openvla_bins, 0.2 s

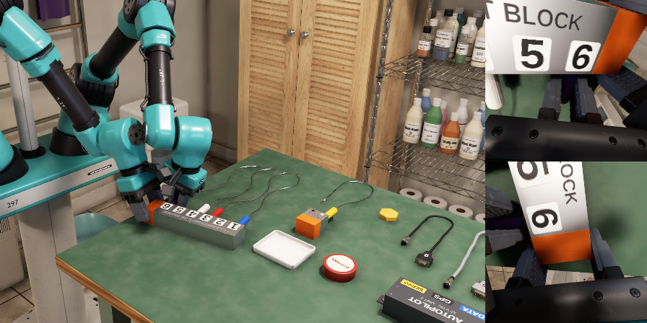R -221 117 1287, 28 92 28, -46 38 -80, 50. L -157 96 1311, -23 82 52, -86 -42 28, 14. Camera 694, 2 -90 -44

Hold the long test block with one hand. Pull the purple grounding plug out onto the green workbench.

128 128 128 128 128 128 108 129 127 131 129 128 128 0
